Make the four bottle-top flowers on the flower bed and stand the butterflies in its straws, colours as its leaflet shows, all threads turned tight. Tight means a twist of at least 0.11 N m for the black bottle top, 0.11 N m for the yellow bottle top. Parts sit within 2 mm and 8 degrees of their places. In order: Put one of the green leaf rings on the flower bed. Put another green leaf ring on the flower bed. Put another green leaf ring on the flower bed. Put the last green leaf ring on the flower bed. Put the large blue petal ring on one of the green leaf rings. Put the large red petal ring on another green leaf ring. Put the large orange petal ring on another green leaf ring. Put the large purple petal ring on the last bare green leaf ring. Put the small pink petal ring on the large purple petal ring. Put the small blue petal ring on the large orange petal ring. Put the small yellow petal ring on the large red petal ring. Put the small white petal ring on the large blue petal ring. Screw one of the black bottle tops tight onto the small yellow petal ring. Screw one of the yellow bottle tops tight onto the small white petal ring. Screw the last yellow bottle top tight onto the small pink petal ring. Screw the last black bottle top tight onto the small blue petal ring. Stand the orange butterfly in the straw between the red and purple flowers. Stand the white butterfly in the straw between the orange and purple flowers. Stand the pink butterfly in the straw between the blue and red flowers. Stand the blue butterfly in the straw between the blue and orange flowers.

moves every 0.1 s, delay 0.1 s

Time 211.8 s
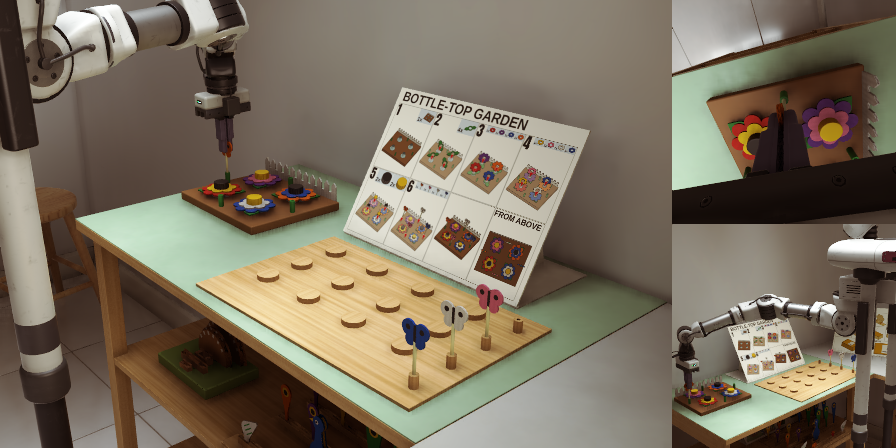C522 R442628677500600500577500564003e454543591

hold
hold
hold
hold
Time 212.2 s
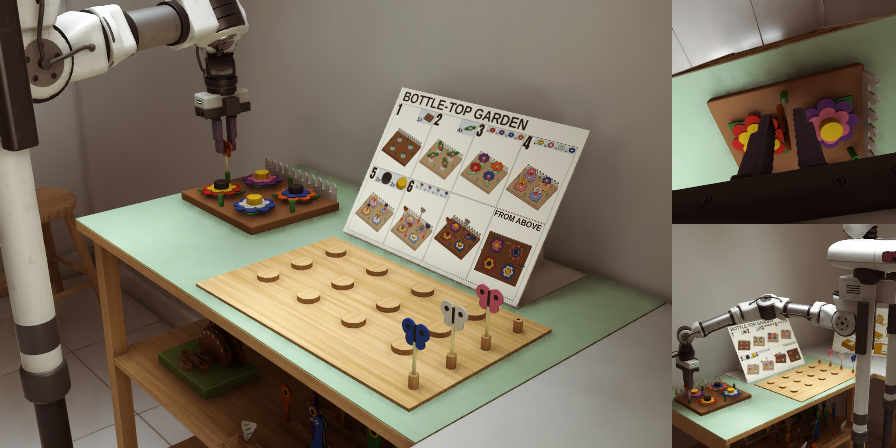C522 R442628677500600500577500563020e454543591

R500497500
R500491500
R501482499
R502473496
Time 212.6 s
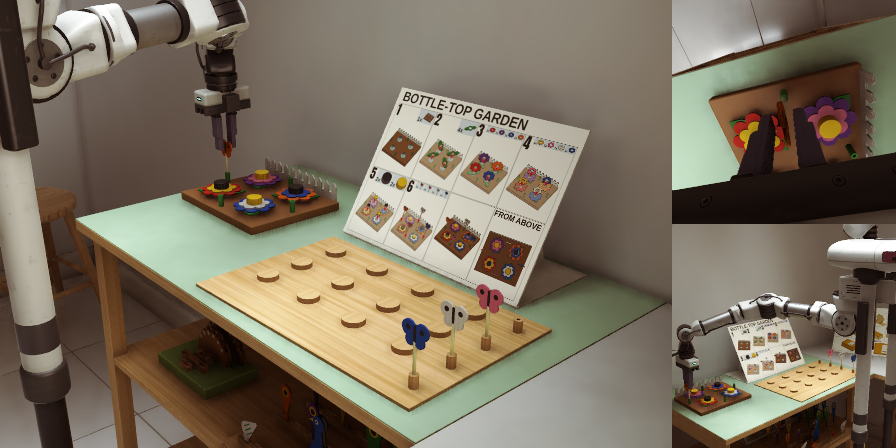C522 R442626677500600500577500563020e454542591

R506472487
R515483472
R523494458500499500500
R529499448
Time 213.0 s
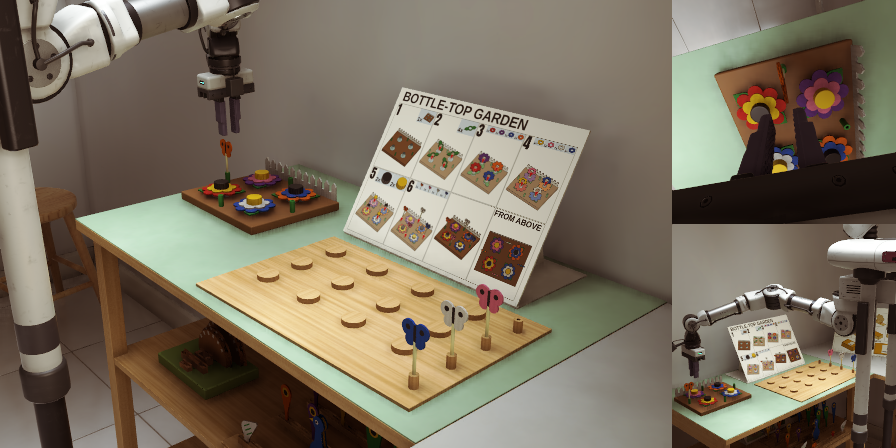C522 R447616668500600500577499564020e460534585

R531500443
R532500441499500500500
R532501440
R533501440
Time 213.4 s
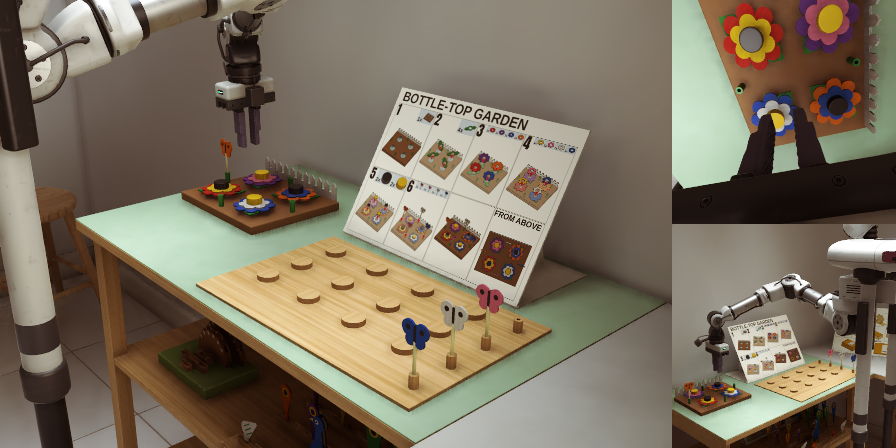C522 R460616644501600501577499564020e476525564

R533501440
R532500440499499500500
R532500440e512492444
R532500441e513506438
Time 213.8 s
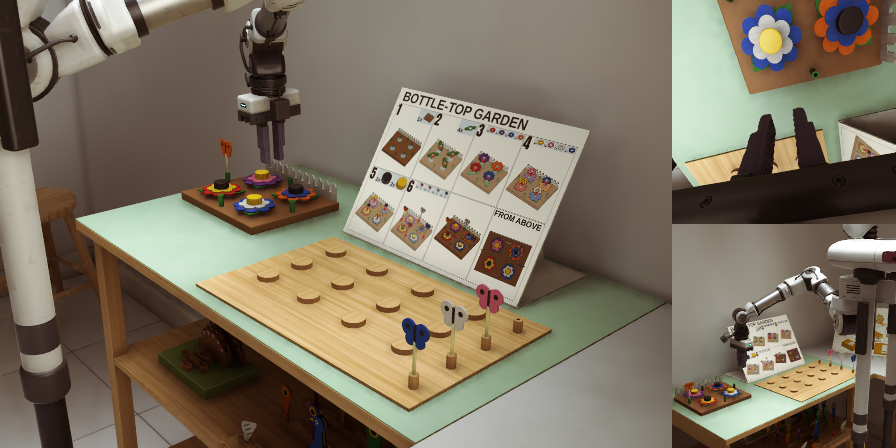C522 R474616618501600501576499565020e484518540

R532501441499500501500e509508438
R532501441
R531500441499499500500e498505440
R531500441e495510440
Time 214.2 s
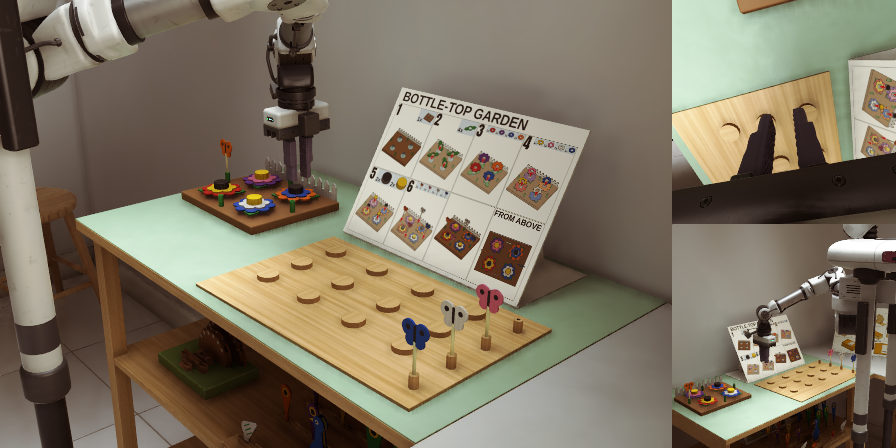C522 R488616593500600500576500565020e488519513

R532500440e490505446
R532499441
R532499441499500500500
R532500440
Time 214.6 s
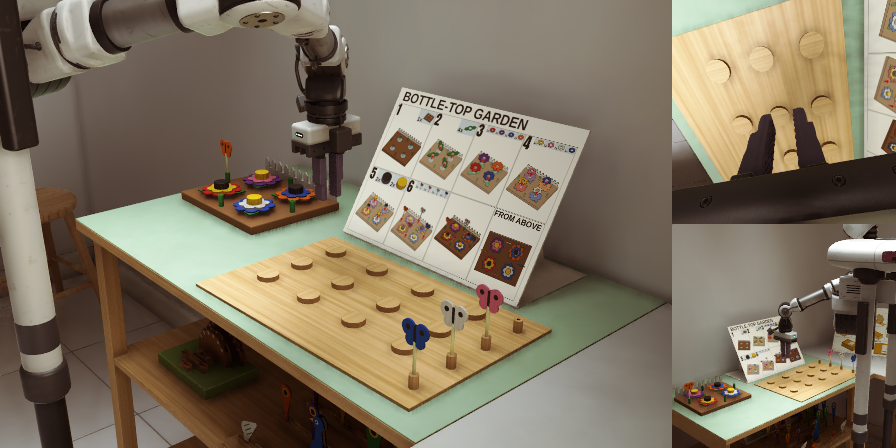C522 R502615567500600501576499565020e483521489

R532500440
R531500441
R531499441499499500500
R531500441
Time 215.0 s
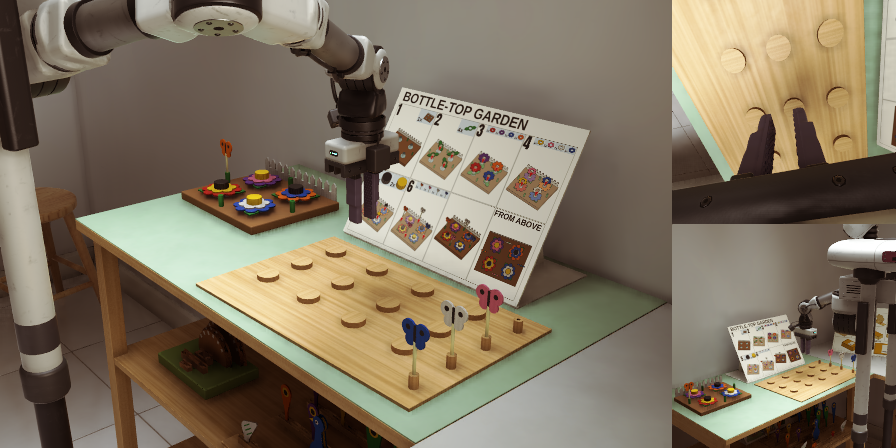C522 R516615542500600500575500566020e475521471

R532500441e484508475
R531499441e485510477
R531499441
R531499442
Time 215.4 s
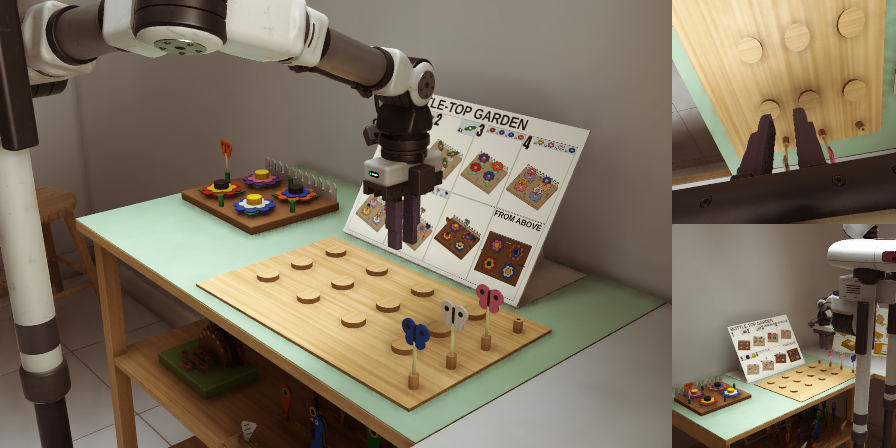C522 R530615516500600500575500566020e468524460

R529502446
R523508457
R516513469499499500500
R509516485
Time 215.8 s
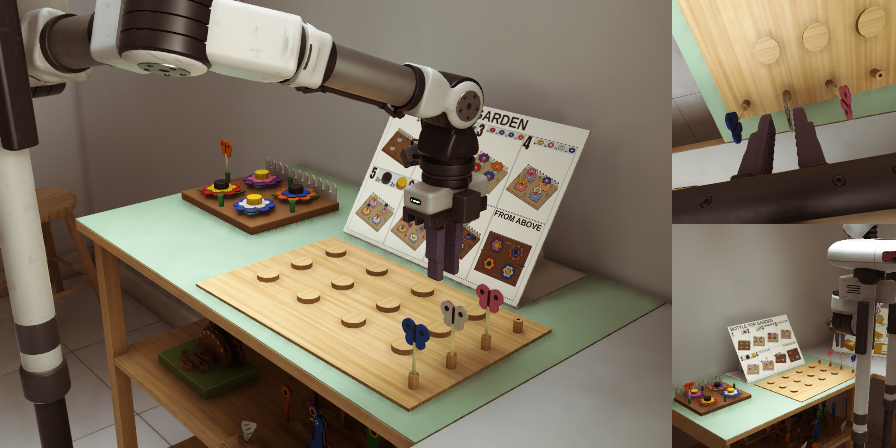C522 R541617495500600501575500566020e465529455

R503514496
R500508499
hold
hold
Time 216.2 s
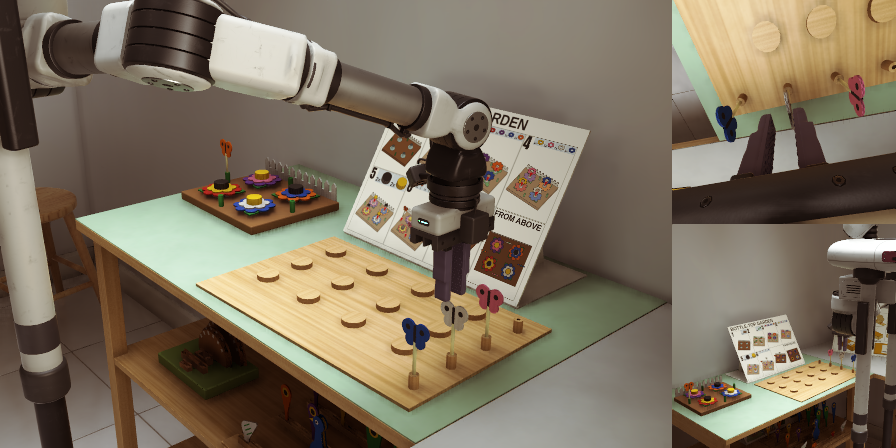C522 R542622493500600500574500567020e466532455

hold
R503504501
R504509502
R503515502
R502519502
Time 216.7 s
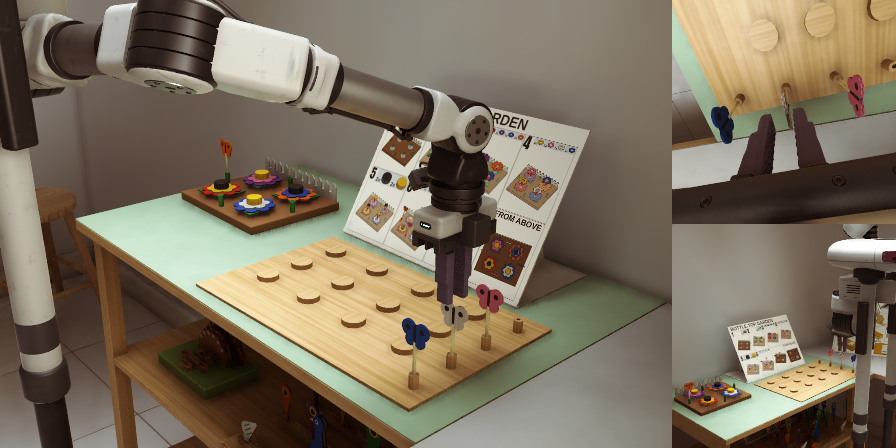C522 R543624493500600500574500567020e467534456

R501517501
R501512500
R500507500
R500503500500500500480
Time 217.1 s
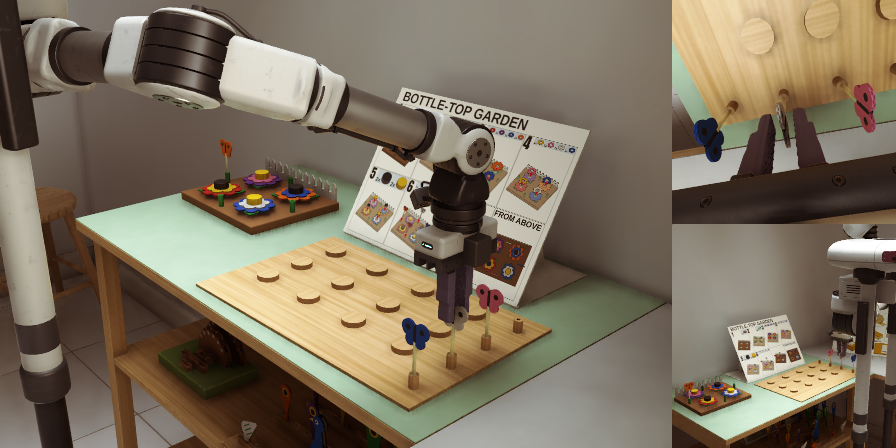C522 R544631493500600500574500567020e468538457

hold
hold
hold
hold
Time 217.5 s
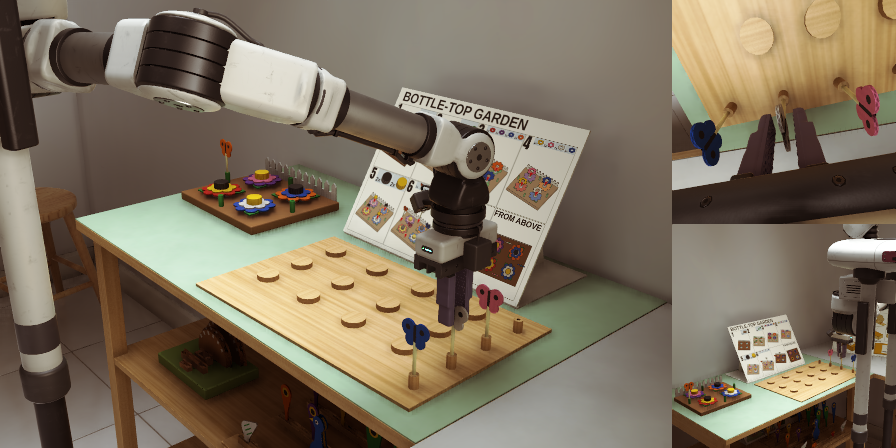C522 R544632493500600500574500567014e469538457

hold
R500499500
R500493500
R500486501
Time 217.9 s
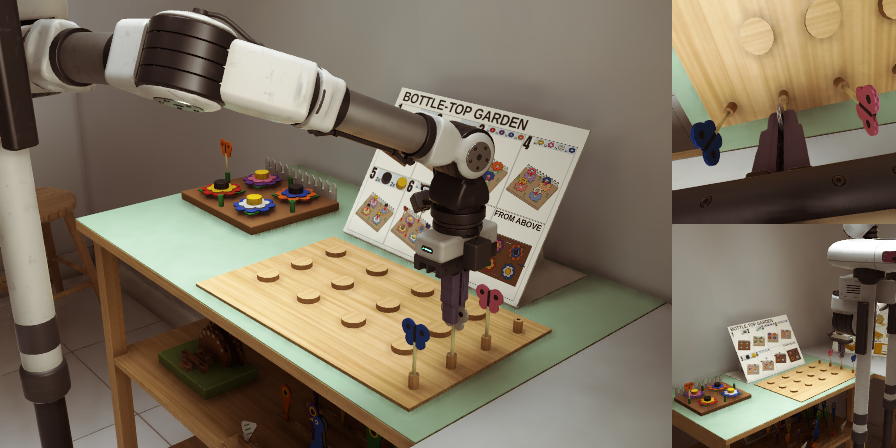C522 R544631493500600500574500567003e469538457

R498477504
R496473510
R491479525501500500500
R486489540
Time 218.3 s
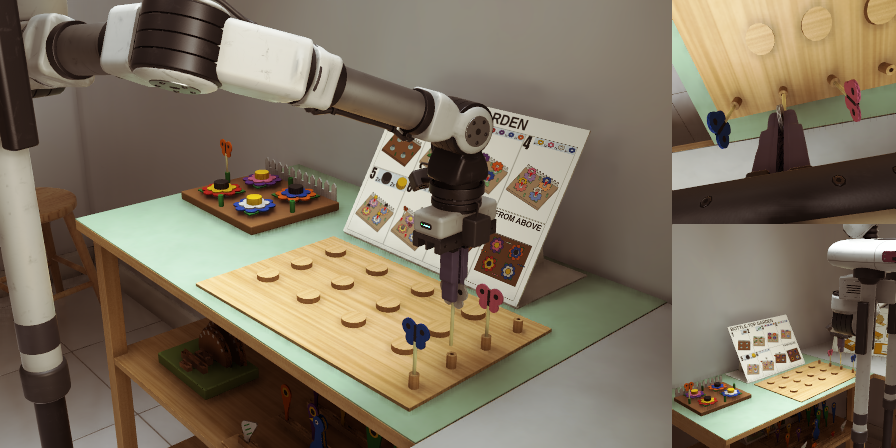C522 R543622495500600500574500567003e467532457

R481496552
R479497557500501500500
R477498560
R477498561e515497521
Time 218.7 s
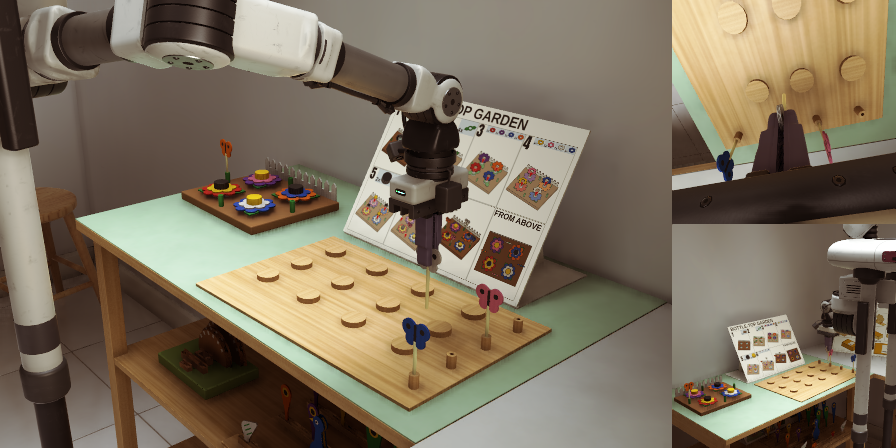C522 R535619516501600500575500567003e470527462

R478497561
R478497561501500500500
R478497561501501500500
R477497561
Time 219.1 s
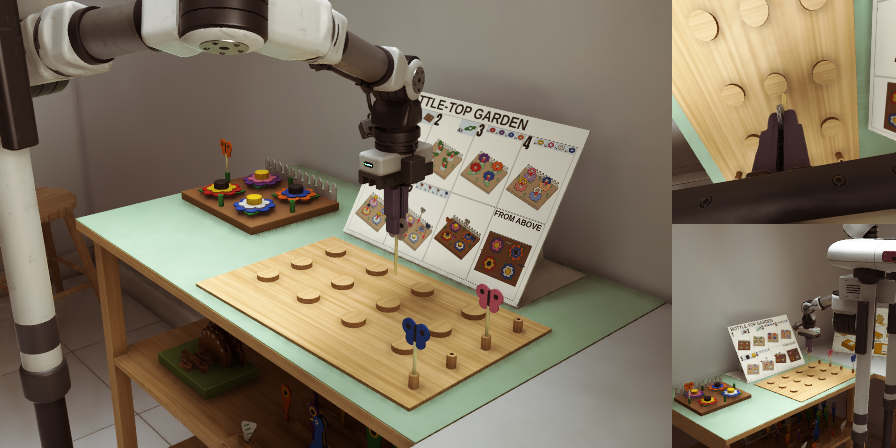C522 R525618542501600500575500566003e477526473

R477497561
R478497561
R478497561
R477497561501501500500
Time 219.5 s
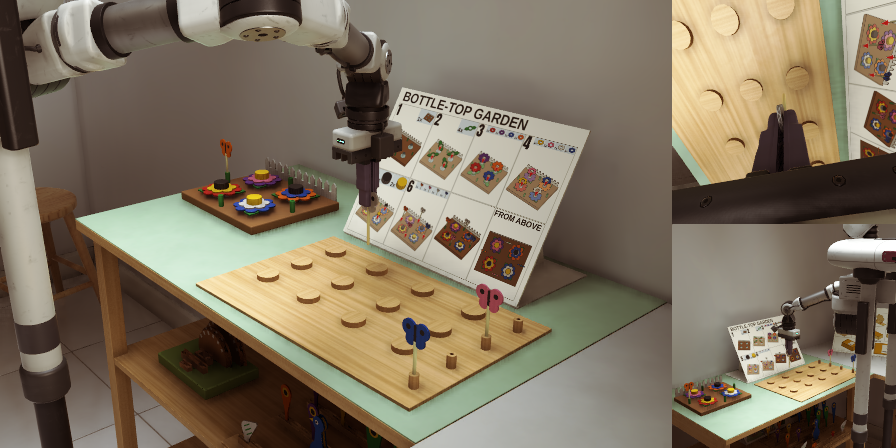C522 R515616568500600500575500566003e485525490

R477497561
R478497561
R477497561
R477496560
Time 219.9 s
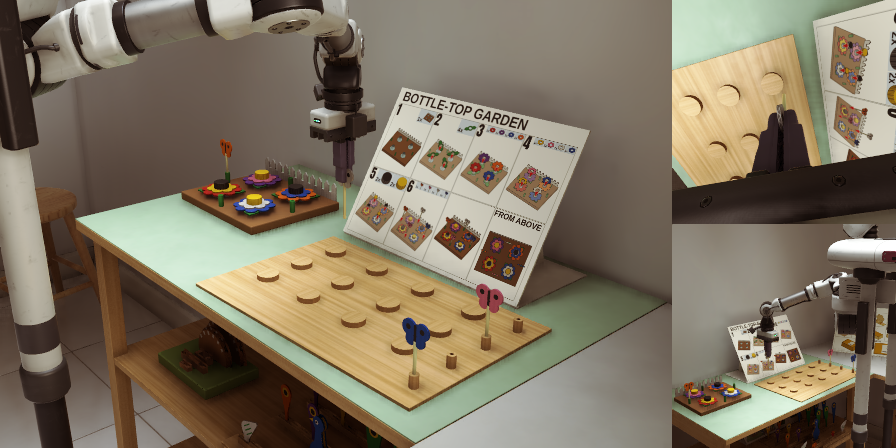C522 R506615595500600500576500565003e489526511

R477496560501501500500
R477496561
R478497561
R478497560
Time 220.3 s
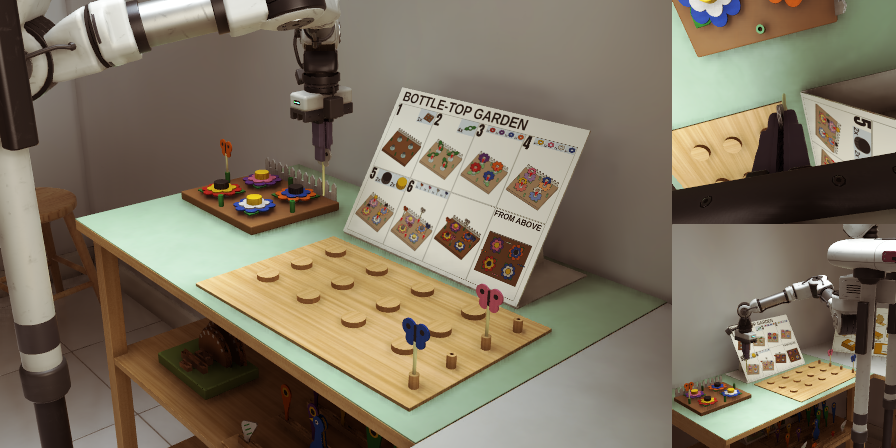C522 R496614621500600500577500564003e488529535

R477496560501501499500
R477496560
R478496560
R479498557
